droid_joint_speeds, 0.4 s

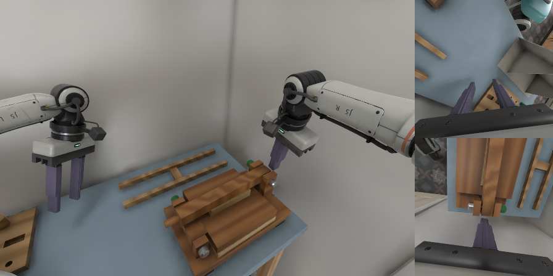R joints 99 -12 -107 36 -74 76 -101, 617 62 145, 19 7 -98, 52 84 16, 0. L joints 99 90 -100 102 -84 114 -58, 256 506 126, -43 -1 -90, -86 -32 41, 51. Torso joints 362. Base. Camera 148 42 529, 73 38 -56, 47 -89 0

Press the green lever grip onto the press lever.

[-0.02, -0.01, 0.02, -0.02, -0.03, 0.01, -0.01, 1.00, -0.43, 0.36, 0.29, 0.12, -0.24, 0.06, 0.16, 0.60, 0.000, 0.000, 0.000, 0.000]
